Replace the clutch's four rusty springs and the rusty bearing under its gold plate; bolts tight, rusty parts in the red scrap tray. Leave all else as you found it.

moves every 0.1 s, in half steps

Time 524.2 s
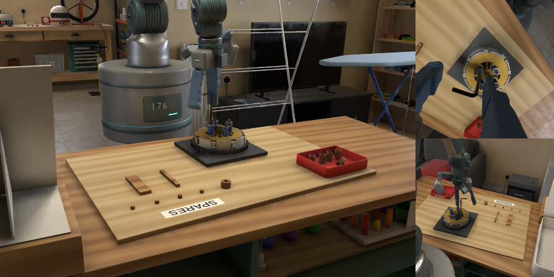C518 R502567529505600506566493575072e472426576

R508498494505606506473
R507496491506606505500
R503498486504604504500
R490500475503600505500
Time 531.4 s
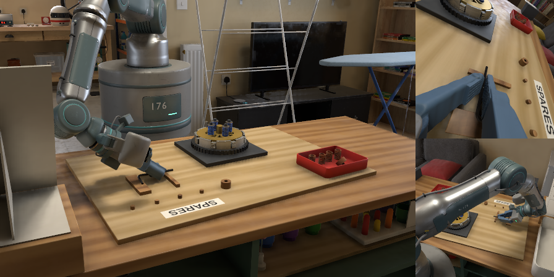C518 R471598479574560529548482414004e432492527

R501506501500500500508
hold
hold
R501504501
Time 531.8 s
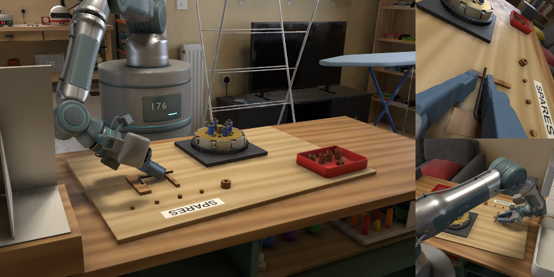C518 R471598479575560529548482414014e432493527

R503502500
R503500500
hold
hold
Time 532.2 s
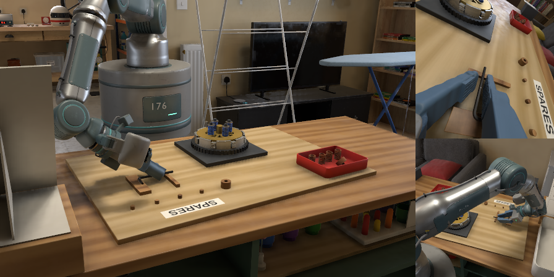C518 R471598479575560529548483414014e432492527

R503478503
R503452503499500501540
R501426504499500501540
R501414504500500500540
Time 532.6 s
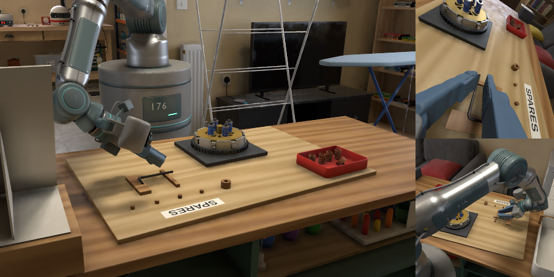C518 R471587479574561528548482414022e433484529

R500400503500500500540
R500396503500500500540
R500414503500498500536
R503442503
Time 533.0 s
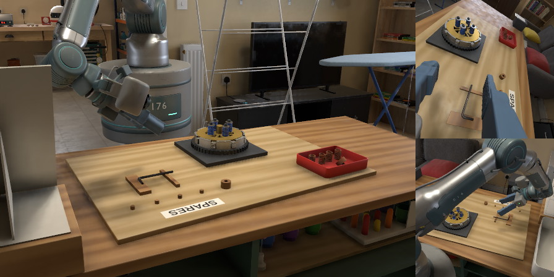C518 R471568479574561529548482414089e433470534

R503472503
R501490504
hold
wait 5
R503496503
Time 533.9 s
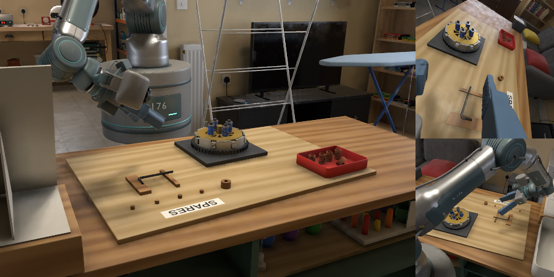C518 R471566479574561529548482414090e434468535

hold
hold
hold
hold
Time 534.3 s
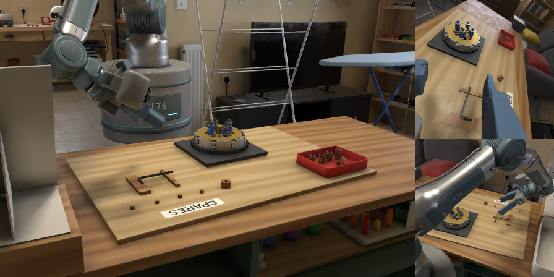C518 R471566479574561529548482414090e434468535

hold
hold
hold
hold
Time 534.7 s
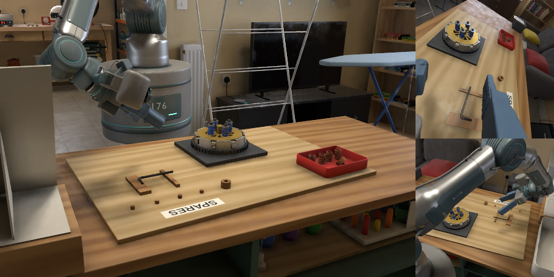C518 R471566479574561529548482414090e434468535

done
